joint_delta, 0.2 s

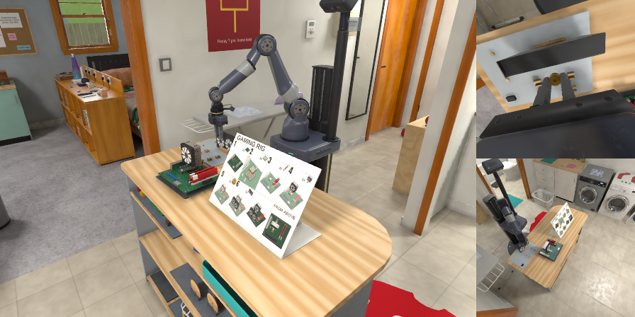R joints 28 34 93 -1 55 -30, 432 -198 114, -4 0 -100, -5 100 0, 21. Torso joints 521. Base. Camera 1255 1066 666, -55 -73 -42, -80 61 -2

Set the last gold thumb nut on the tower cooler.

R497459472501571502495 B500500500
